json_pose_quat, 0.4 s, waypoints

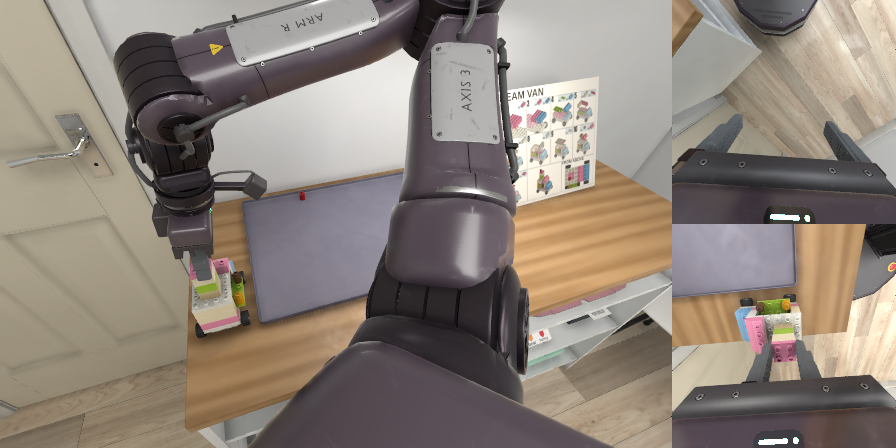R 417 -258 168, 9 9 -99, -70 71 0, 31. L 503 90 140, 0 0 -100, 0 100 0, 110. Base. Head -63 43. Camera 91 -74 545, 33 -65 -68, -89 -45 0
{"right": {"position": [0.417, -0.258, 0.168], "rotation": [0.058, -0.378, 0.923, 0.023], "gripper": 0.031}, "left": {"position": [0.503, 0.090, 0.140], "rotation": [0.000, 0.000, -1.000, -0.001], "gripper": 0.110}, "base": [0.000, 0.000, 0.000], "head": [-1.098, 0.752]}

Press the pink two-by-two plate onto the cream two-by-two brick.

{"right": {"position": [0.417, -0.258, 0.165], "rotation": [0.056, -0.378, 0.924, 0.023], "gripper": 0.000}, "left": {"position": [0.504, 0.090, 0.140], "rotation": [0.002, 0.000, -1.000, -0.001]}}
